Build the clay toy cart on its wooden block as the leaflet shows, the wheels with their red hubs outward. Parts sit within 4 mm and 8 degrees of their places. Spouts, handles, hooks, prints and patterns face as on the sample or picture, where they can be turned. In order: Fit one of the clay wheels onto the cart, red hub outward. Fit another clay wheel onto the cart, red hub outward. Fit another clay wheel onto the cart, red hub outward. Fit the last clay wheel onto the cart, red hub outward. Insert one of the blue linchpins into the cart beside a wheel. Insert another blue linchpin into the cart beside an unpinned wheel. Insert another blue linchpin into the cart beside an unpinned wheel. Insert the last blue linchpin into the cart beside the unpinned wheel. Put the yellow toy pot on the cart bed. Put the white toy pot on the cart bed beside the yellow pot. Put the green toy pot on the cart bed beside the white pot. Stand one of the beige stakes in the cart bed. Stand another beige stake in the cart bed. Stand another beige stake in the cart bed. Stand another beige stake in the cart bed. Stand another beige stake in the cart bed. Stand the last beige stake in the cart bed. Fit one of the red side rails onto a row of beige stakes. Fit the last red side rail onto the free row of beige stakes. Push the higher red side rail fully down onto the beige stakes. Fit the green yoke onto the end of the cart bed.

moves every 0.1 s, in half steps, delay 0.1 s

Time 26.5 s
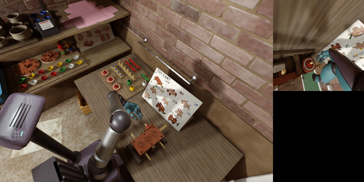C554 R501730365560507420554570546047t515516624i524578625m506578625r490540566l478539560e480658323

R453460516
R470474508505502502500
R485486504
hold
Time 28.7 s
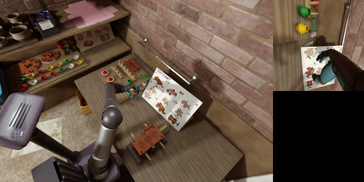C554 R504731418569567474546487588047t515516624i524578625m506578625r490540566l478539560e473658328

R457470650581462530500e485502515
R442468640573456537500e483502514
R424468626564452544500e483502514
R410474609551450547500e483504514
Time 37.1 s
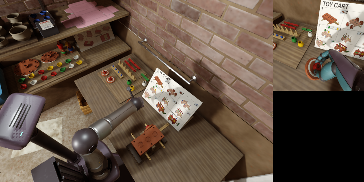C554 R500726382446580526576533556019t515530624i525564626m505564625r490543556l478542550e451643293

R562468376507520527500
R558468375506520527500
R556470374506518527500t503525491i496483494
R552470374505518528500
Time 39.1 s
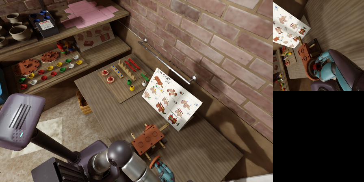C554 R533722284436512576548583528019t514530624i523564626m505564625r490543556l478542550e490655286

R495624498506516527500
R490600507504514520500
R484566517501510512500
R481534522
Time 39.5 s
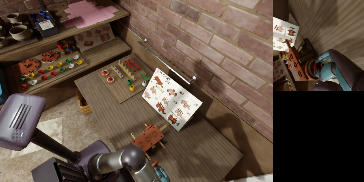C554 R532740285442500582539588527019t514530624i523564626m505564625r490543556l478542550e501662284

hold
hold
hold
hold
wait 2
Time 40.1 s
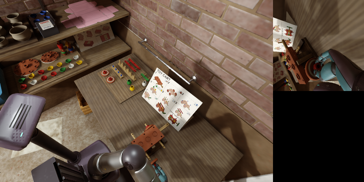C554 R530742287443501582539588526019t514530624i523564626m505564625r490543556l478542550e500662285

R496498500
R495498502
hold
hold
hold
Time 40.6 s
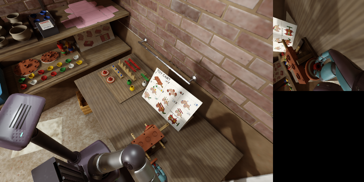C554 R530742287443501582539588526019t514530624i523564626m505564625r490543556l478542550e500662285

R494496508
R491494516500502500500
R487494520
R485496519
R486498518
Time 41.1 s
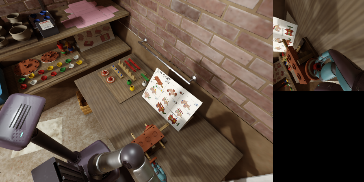C554 R529741290443501582539588526019t514530624i523564626m505564625r490543556l478542550e498660286

R488498517t503525491m501489496
hold
R494498504
hold
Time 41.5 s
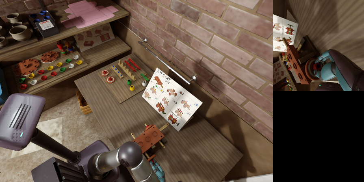C554 R527741292443501582539588526019t514530624i523564626m506564625r490543556l478542550e496659287

hold
hold
R491500511
R481500522
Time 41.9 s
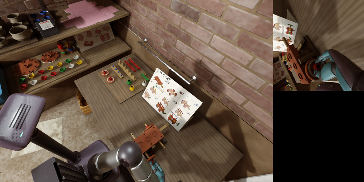C554 R527741293444501583539588526019t513530624i523564626m506564625r490543556l478542550e496659287

R475498531
R475498532
R475498531
R479498528
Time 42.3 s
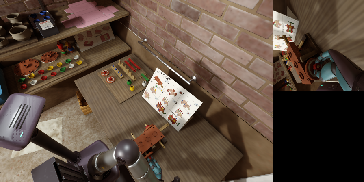C554 R522741298443501582539588526019t513530624i523564626m506564625r490543556l478542550e492656289

R486498518
hold
hold
R498498499
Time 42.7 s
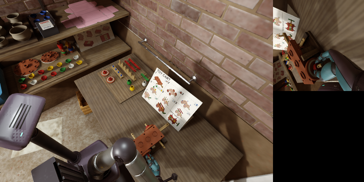C554 R521741300443501582539588526019t513530624i523564626m506564625r490543556l478542550e491655290

hold
Rt503519494i499487495m500491496
Rt501507499i500495499m500497499
Rt500499500i500501500m500501500
Rt500497499i499504500m500504500
Rt500496499i499506500m500505500
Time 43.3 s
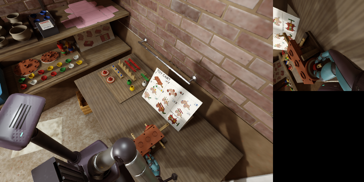C554 R521741300443501582539588526022t513528624i524565626m506566625r490543556l478542550e490655290

Rt501487500i500514500m500514500r500500503l500498504
Rt502489501i500512500m500513500r500499504l500499503
Ri500507500m500507500r500498507l501498506
Rr500499504l501499503
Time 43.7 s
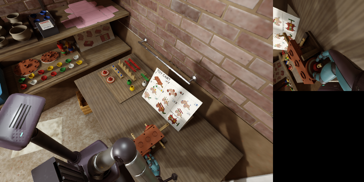C554 R521741300443501582539588526046t514517624i523578626m506579625r490542559l478541553e490655290

Ri500499500m500498500r500501503l500500502
R499500497r500500502l500500502
R510500483
R524498467e527516494
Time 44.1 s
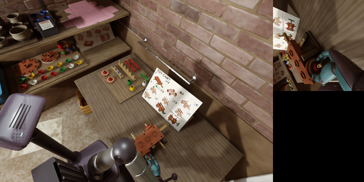C554 R521741300443501582539588526047t515516624i523578626m506578625r490542563l478540557e491655290

R534488454499498497500r500500502l500500502e528518491
R535472452500496496500r500500502
R524436467499490488500r500499501
R512404483497486481500r500499501
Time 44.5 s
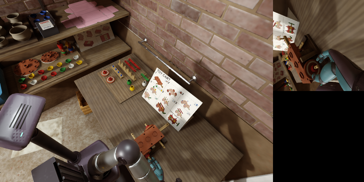C554 R527737292442503581541587526047t515516624i523578626m506578625r490541566l478540559e494657288

R503378503496482474500
R495372520495480472500l501499500
R488388552497476468500
R479416585497474468500
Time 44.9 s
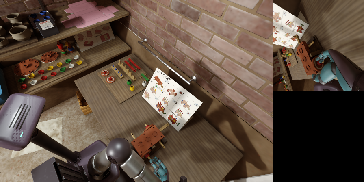C554 R527719293435514575550582529047t515516624i523578626m506578625r490540566l479539559e479649290

R474454613497474468500
R470486627496478470500
R468506630497480472500
R465512631497482472500
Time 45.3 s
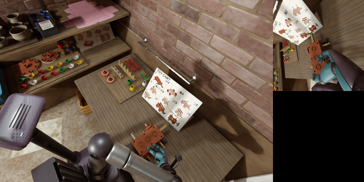C554 R523712312428529564560572535047t515516624i523578626m506578625r490540566l479539559e463645292

R465514631497482472500
R464514630497480472500
R462514630496480474500
R458514628496482474500
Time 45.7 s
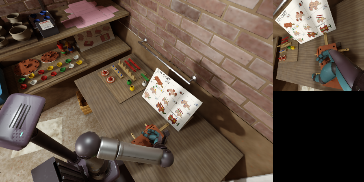C554 R517715335427542554566562542047t515516624i523578626m506578625r490540566l479539559e454643291

R454514628497482472500
R450514627497482472500
R448514626497482472500
R444514624497482472500
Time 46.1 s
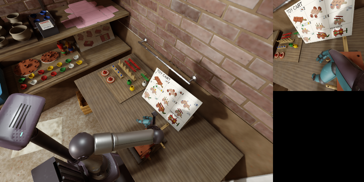C554 R509718358429555544570552548047t515516624i523578626m506578625r490540566l479539559e450643290

R441514623497482472500
R437514621497480472500
R434514617496480474500
R433514617496482474500
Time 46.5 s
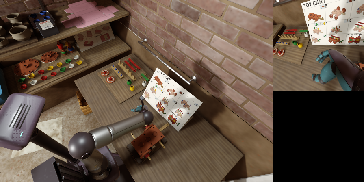C554 R499721380434567534572542556047t515516624i523578626m506578625r490540566l479539559e451643292

R429516615496482474500
R426514616497482472500
R424514615497480472500
R424514615497480472500
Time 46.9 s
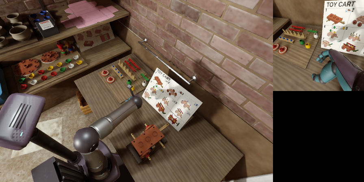C554 R487724400442578525570532563047t515516624i523578626m506578625r490540566l479539559e455644299

R425514613499480473500
R425514613499482473500e499518581
R426514612499482473500
R425514613496482474500
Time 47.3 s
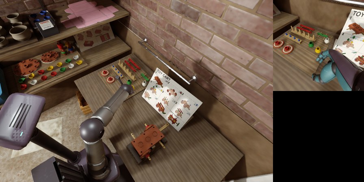C554 R474728420453587517567522571047t515516624i523578626m506578625r490540566l479539559e455647313

R425514613496482474500
R425514613497480472500
R426516612497480472500
R426516612499480473500
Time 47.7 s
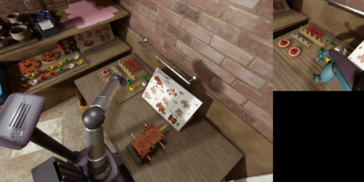C554 R462731441466594509561514578047t515516624i523578626m506578625r490540566l479539559e451654331

R426516612498482475500
R423516613498482475500
R423518613497480472500
R428524606497480472500
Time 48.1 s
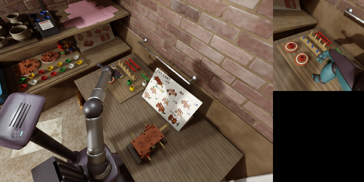C554 R448735463483598503551506586047t515516624i523578626m506578625r490540566l479539559e444668349

R444546580499480473500
R463566549500482476500
R482570520499486482500
R490558507500492489500
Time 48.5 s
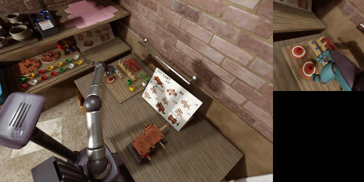C554 R441743474496600500543501590047t515516624i523578626m506578625r490540566l479539559e438682360

R500534500
hold
hold
hold
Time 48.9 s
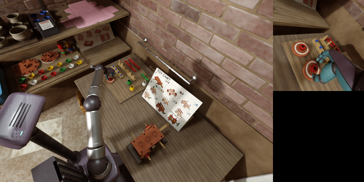C554 R440750475500600500541500591047t515516624i523578626m506578625r490540566l479539559e437683361

R499498497
hold
hold
R500496496
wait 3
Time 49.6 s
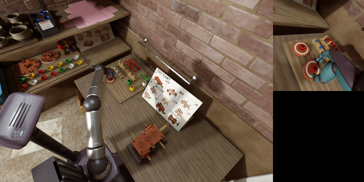C554 R440749475500600500541500591047t515516624i523578626m506578625r490540566l479539559e437683360

hold
R500512496
R500524496
R500532496
R499530497
R501518498
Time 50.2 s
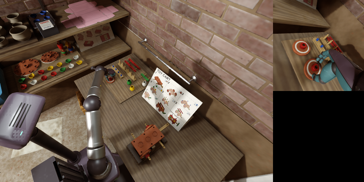C554 R440754475500600500541500591047t515516624i523578626m506578625r490540566l479539559e437684361

hold
hold
hold
R499498497t500505500i500494500m500495500
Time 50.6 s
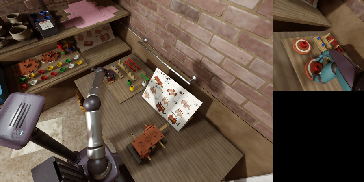C554 R441755475500600500541500591047t515516624i523578626m506578625r490540566l479539559e437684361

hold
Rt500505500i500494500m500495500
Rt500504500i500494500m500495500
Rt500504500i500494500m500495500
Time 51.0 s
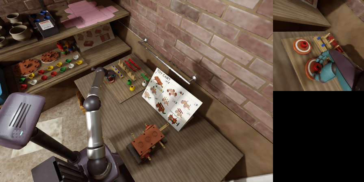C554 R441755475500600500541500591036t515521625i523571626m506572625r490540566l479539559e437684361

Rt500504500i500493500m500495500
Rt500505500i500493499m500495500
Rt500505500i500493499m500495500
Rt500505500i500494500m500495500
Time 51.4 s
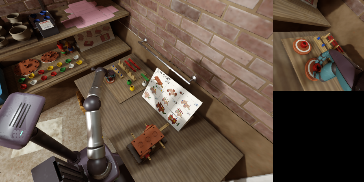C554 R441755475500600500541500591025t515525625i524564626m506565625r490540566l479539559e437684361

Rt500503500i500499500m500495500
Rt500506498i500497499m500498499
Rt501518495i499493497m499494497r500500498l500501498
Rt503528491i498487496m499490495r500500497l501500497
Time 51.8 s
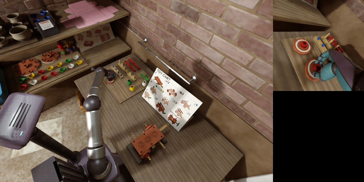C554 R441756475500600500541500591022t515526624i524563626m506563625r490540566l479539559e437684361

Rt503529490i497486495m499488495
Rt503529490i497485495m500487495r500500497l501500497
Ri497484494r500500497
Rm500487494l500500498
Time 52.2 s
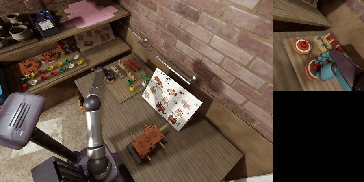C554 R441756475500600500541500591020t515528624i523563626m506563625r490540562l479539555e437684361

Rr500500497l500500498
hold
Rr500500497l500501498
R499494497
R499478497
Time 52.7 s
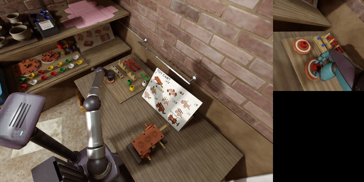C554 R441756475500600500541500591019t514528624i523562625m506563625r491540558l479540553e437684361

R502456495t504528489r499501499l500501499
R513438480501506507500
R530432458502512516500
R550442428503516523500r500501499l500501499
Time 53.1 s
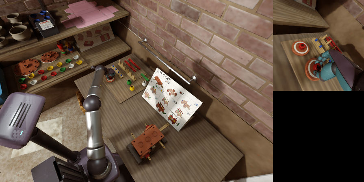C554 R442747472496600501543501590019t514528624i523563625m506563625r490540557l479541552e439679358

R567454405505518524500
R573466390504518526500
R577470387504518526500r500502499
R579470386502518525500
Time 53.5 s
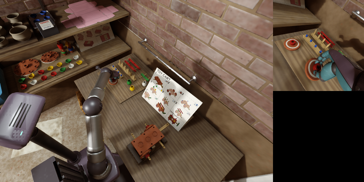C554 R454740455481598505552506585019t514528624i523563625m506563625r490541556l478542551e447662343

R577470386502518525500
R577470386502520525500
R577470387504520526500
R578470388504518526500
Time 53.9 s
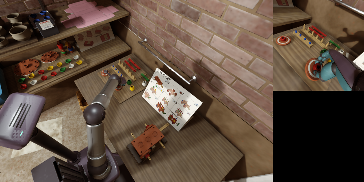C554 R467736436467594510561513578019t514528624i523563625m506563625r490543556l478542551e454652325

R577470387504518526500
R577470386502518525500
R577472386502518525500
R577472387502518525500
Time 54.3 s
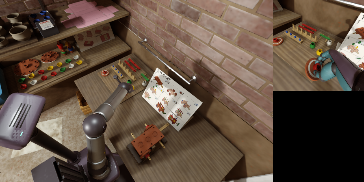C554 R480730416454587516567521572019t514528624i523563625m506563625r490543556l478542551e458647309

R577472387504518526500
R577472387504518526500
R577472386504518526500
R577472387504518526500
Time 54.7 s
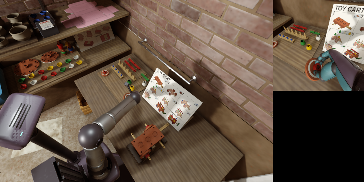C554 R495725395442578525571532563019t514528624i523563625m506563625r490543556l478542551e456644298

R576472385503518528500t505528490
R575472387504518526500
R575472387502518525500
R575472387502518525500
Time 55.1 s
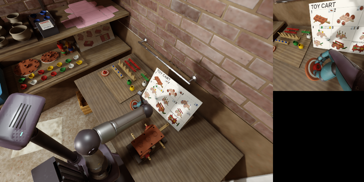C554 R506721378435569533572540557019t515528624i523563625m506563625r490543556l478542551e454644294

R575472387504518526500
R576474385504518526500
R577474386504518526500
R575474387504518526500
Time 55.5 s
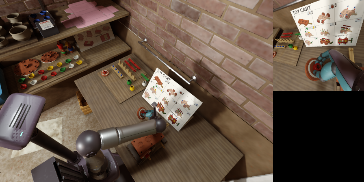C554 R519715358430557542571550550019t515528624i523563625m506563625r490543556l478542551e458644293

R575474387503518528500
R573474386503518528500
R575474387504518526500
R572474388504518526500
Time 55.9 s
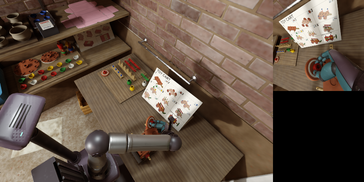C554 R533711339427544551567560543019t515528624i523563625m506563625r490543556l478542551e468646294

R572474388504518526500e575524499
R572474388504520526500
R572480388504520526500
R570496389505522528500
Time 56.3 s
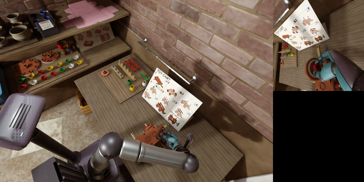C554 R547705317428530562561571536019t515528624i523563625m506563625r490543556l478542551e481650292

R565520393505522533500
R552560414504524535500
R537594438504524535500
R518620464506524531500
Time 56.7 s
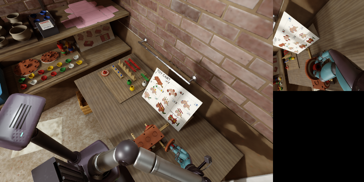C554 R556714304432516572551580531019t515528624i523563625m506563625r490543556l478542551e497659287

R506628483505522528500
R498626495503518523500
R493612501502516521500e546540501
R486580511502512516500
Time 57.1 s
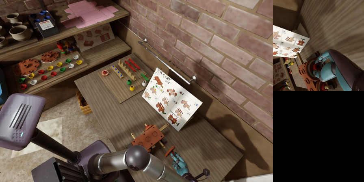C554 R557735302440503580541587528019t515528624i523563625m506563625r490543556l478542551e506667284

R480548520
R483520519
hold
R496500505
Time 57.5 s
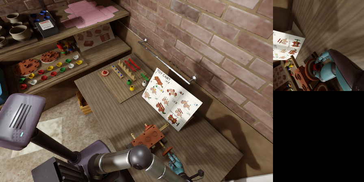C554 R555741305442500582539588527019t515528624i523563625m506563625r490543556l478542551e507668286

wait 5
R497498501
hold
hold
R491498509
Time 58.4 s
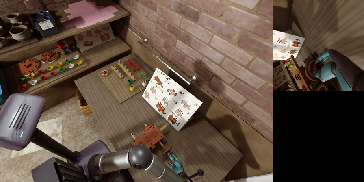C554 R555741305442501581539588527019t515528624i523563625m506563625r490543556l478542551e507668286

R486498516
R484496521
R485498519
R486498518
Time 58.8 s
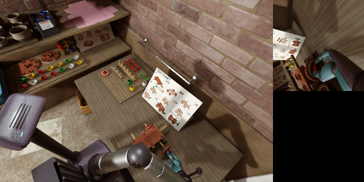C554 R553741308442501582539588527019t515528624i523563625m506563625r490543556l478542551e505666288

R486498516
hold
R494498504
hold
